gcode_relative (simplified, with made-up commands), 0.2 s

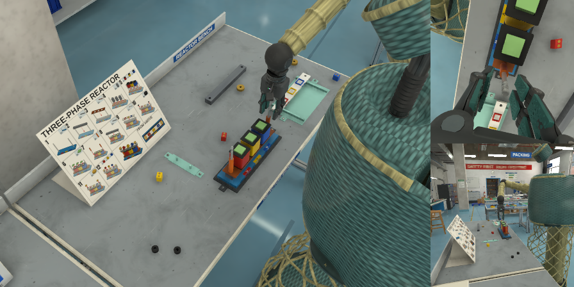R 479 -183 142, 0 0 -100, 99 12 0, 39. Base. Camera -100 744 1253, 43 -47 -77, -74 -68 0

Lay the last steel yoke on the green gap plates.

G91 G1 X13.3 Y-23.4 Z19.3 A0.0 B0.0 C0.0 S44.6
